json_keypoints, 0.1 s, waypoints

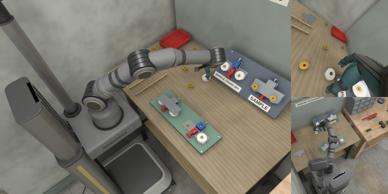R 564 -122 76, 0 0 -100, 56 83 0, 67, tips 12 -1 105, 18 79 106, 4 79 106. Base. Camera -17 -661 891, 25 59 -77, 80 -57 -17
{"arm": {"points": [564.2, -121.4, 195.9, 539.3, -157.7, 76.1, 587.9, -85.7, 75.6], "thumb": [12.5, -0.6, 104.6], "index": [17.6, 78.8, 105.8], "middle": [3.7, 78.9, 105.7]}, "base": [0.0, 0.0, 0.000]}

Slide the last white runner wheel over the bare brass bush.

{"arm": {"points": [578.9, -107.3, 176.0, 554.9, -143.4, 56.0, 603.2, -71.8, 55.9], "thumb": [12.6, -0.5, 104.6], "index": [17.5, 79.1, 105.7], "middle": [2.8, 78.5, 105.6]}, "base": [0.1, 0.0, 0.000]}
